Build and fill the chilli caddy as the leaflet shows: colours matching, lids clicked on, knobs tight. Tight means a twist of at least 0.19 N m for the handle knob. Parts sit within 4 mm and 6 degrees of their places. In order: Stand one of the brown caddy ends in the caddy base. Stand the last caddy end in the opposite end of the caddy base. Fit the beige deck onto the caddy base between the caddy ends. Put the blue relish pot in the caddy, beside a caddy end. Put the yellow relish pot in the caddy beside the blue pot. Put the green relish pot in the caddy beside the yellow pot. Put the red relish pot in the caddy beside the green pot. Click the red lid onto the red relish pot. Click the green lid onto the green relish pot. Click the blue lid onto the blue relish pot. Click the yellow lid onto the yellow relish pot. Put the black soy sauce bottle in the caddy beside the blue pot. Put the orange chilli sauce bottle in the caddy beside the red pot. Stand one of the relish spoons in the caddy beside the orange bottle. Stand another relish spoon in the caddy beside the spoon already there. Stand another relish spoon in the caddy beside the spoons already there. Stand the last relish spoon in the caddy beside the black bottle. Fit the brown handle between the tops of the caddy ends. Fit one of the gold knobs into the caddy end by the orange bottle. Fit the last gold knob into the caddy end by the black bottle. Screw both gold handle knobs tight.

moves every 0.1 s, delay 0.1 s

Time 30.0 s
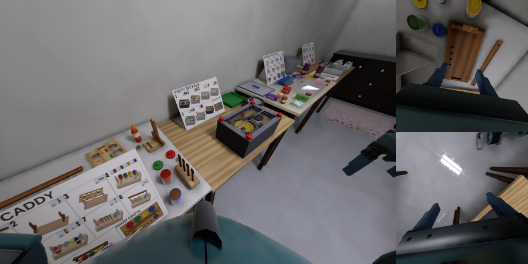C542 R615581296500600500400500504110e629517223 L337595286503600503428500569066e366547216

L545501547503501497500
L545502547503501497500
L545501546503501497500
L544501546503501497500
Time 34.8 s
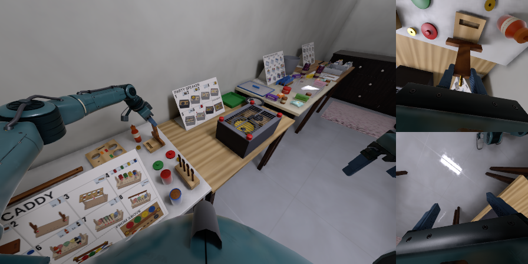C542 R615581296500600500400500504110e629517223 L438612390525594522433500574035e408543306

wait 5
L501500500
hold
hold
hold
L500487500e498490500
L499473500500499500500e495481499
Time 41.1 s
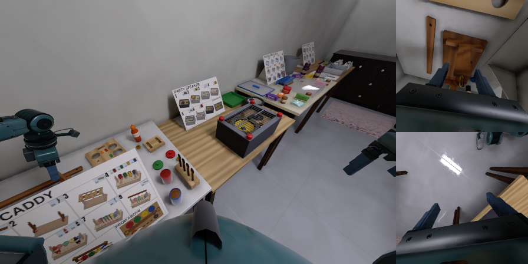C542 R615581296500600500400500504110e629517223 L363611315477594475573499432060e366535258

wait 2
L500488500
L500474500
L501465501
L504466504501500500480
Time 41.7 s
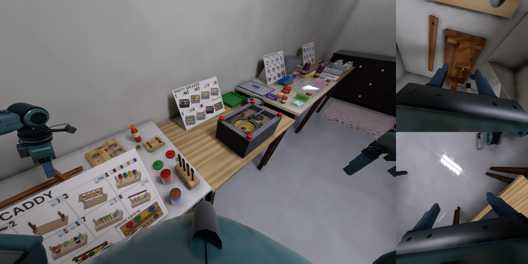C542 R615581296500600500400500504110e629517223 L363602315477594475573500432060e365535256

L513481514503500498500
L522500525504499496500
L530518534505499495500
L536529539507499494500
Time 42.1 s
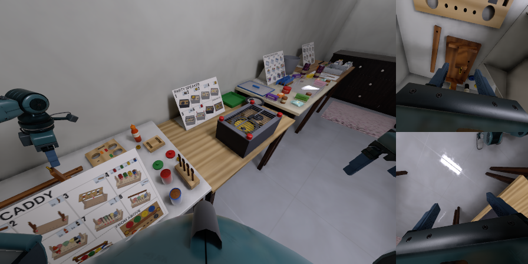C542 R615581296500600500400500504110e629517223 L371600324482596480574500432056e367533263

L537535540508499494500
L535537541508499494500
L531539543508499494500
L526539545508498493500e524512537
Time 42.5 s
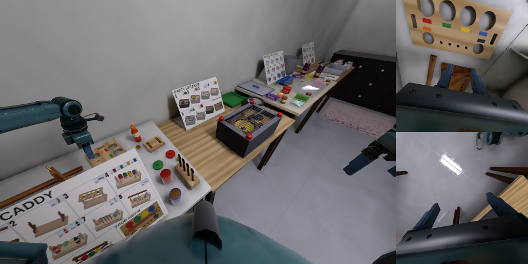C542 R615581296500600500400500504110e629517223 L385613339489599488575500433040e373535274

L518539546508499494500
L511537546507499495500
L506532536506499496500
L502524525504500497500
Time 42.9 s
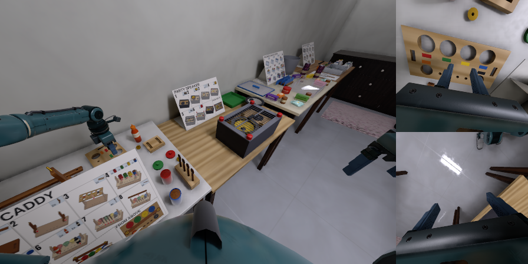C542 R615581296500600500400500504110e629517222 L392631359499600497576499435040e387545292

L499513512
hold
hold
L499500500
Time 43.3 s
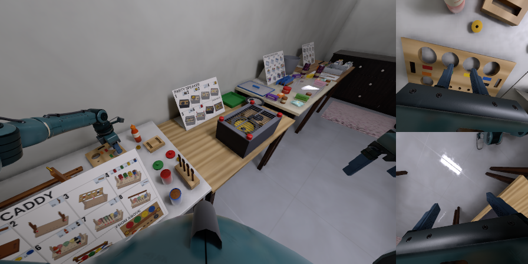C542 R615581296500600500400500504110e629517223 L392635362500600499576499435040e390548294

hold
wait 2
L498509500500499500500
L497517501
L498522501
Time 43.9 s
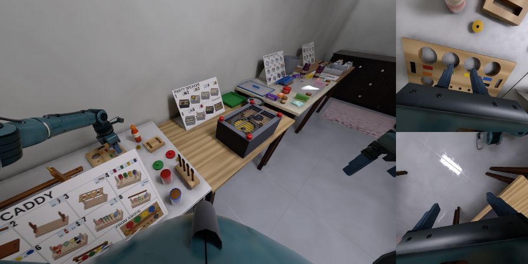C542 R615581296500600500400500504110e629517223 L392637362500600499576499436040e391550295

L500522501
L500520500501500500500
L500516500
L500509500
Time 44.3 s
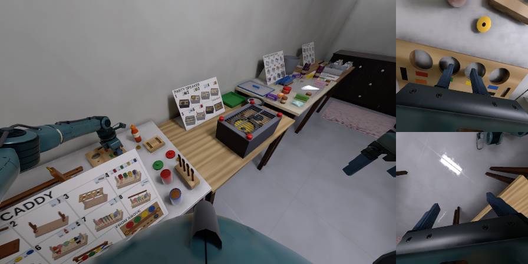C542 R615581296500600500400500504110e629517223 L392645362500600499576499436040e394555296

hold
hold
L500500500500500500460
hold
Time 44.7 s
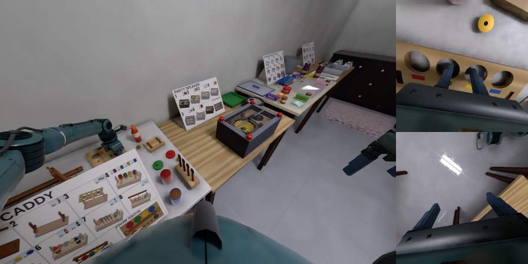C542 R615581296500600500400500504110e629517223 L392647362500600500576500436040e395557296

hold
hold
hold
hold
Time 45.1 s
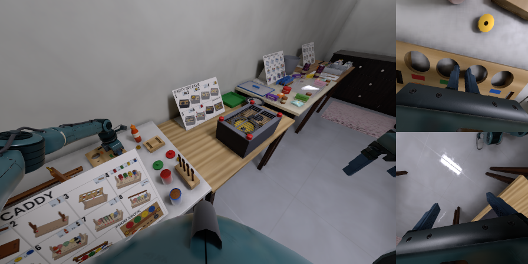C542 R615581296500600500400500504110e629517223 L392647362500600500577500436011e395557296

hold
hold
L500486500
L500471500e488477497
L499453501e484469494
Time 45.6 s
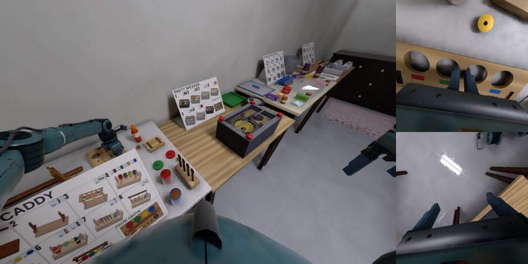C542 R615581296500600500400500504110e629517222 L392646362500600500576500435011e394555295

L500442500e482467490
L500435499499501500500e483467489
L499435498499504500500e485469488
L495436494500513500500e485471485
